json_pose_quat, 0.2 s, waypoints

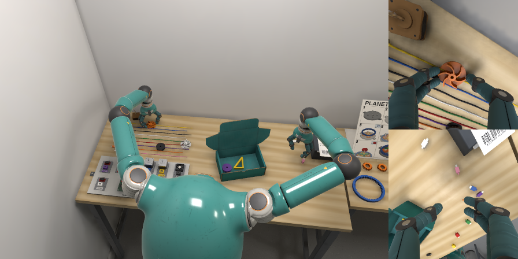R 471 -383 148, -1 -1 -100, -48 -88 1, 40, tips 0 -29 145, 12 28 147, -12 28 147. L 598 404 19, -1 -1 -100, 52 -85 0, 49, tips 0 33 146, 12 -33 147, -12 -32 146. Base. Camera -544 -172 1406, 63 18 -76, 23 -97 -3
{"right": {"position": [0.471, -0.383, 0.148], "rotation": [0.005, 0.969, -0.248, -0.005], "gripper": 0.040, "thumb": [0.000, -0.029, 0.145], "index": [0.012, 0.028, 0.147], "middle": [-0.012, 0.028, 0.147]}, "left": {"position": [0.598, 0.404, 0.019], "rotation": [0.002, 0.963, 0.271, -0.004], "gripper": 0.049, "thumb": [0.000, 0.033, 0.146], "index": [0.012, -0.033, 0.147], "middle": [-0.012, -0.032, 0.146]}, "base": [0.000, 0.000, 0.000]}

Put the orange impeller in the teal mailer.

{"right": {"rotation": [0.007, 0.969, -0.248, -0.002], "middle": [-0.012, 0.029, 0.147]}, "left": {"gripper": 0.040, "thumb": [0.000, 0.031, 0.145], "index": [0.012, -0.026, 0.147], "middle": [-0.012, -0.031, 0.147]}, "base": [0.000, 0.000, -0.001]}
